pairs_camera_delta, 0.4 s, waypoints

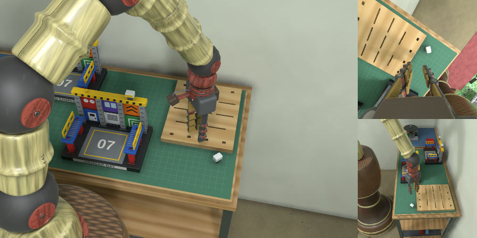R 57 35 1235, -1 65 76, 39 71 -59, 32. Base. Camera 1094, 1 -65 -76

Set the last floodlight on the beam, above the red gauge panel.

position x=+62 y=+57 z=+27 rotation rx=+0.0 ry=-6.5 rz=-8.6 | base forward=+0 left=+0 turn_left=+0.0
